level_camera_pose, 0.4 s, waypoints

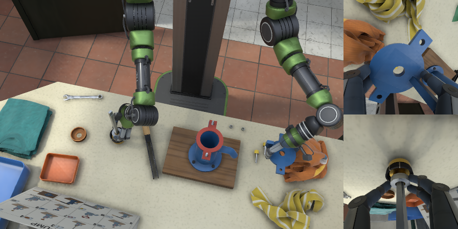R -209 1220 551, -44 88 -18, 37 0 -93, 33, tips 0 -28 145, 12 23 146, -12 20 145. L 388 1117 424, -19 98 -9, -92 -20 -32, 66, tips 0 43 143, 12 -41 145, -12 -39 145. Camera 1277, 1 89 46, 100 -1 0
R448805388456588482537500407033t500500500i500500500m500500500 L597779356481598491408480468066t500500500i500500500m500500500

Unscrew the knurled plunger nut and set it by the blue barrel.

R447805388489588454597500477016t500514496i500487497m500491498 L597779356481598491408480468051t500471493i500521498m500515498
